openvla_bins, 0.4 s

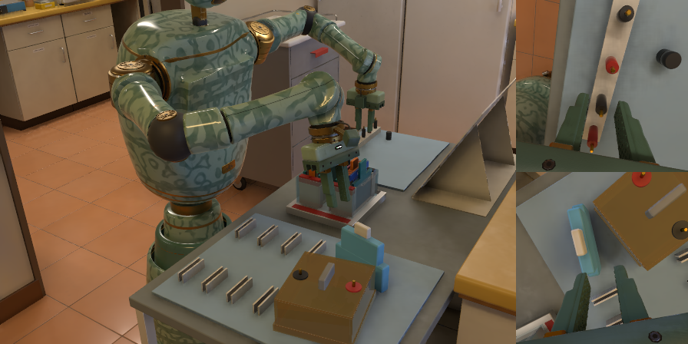R 160 52 1114, 19 95 24, -78 30 -56, 27. L 343 -145 1806, 4 90 43, 81 22 -54, 29. Base. Camera 725, -5 -90 -43

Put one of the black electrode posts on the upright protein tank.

128 128 128 128 128 128 63 128 137 132 128 128 128 0 128 128 128
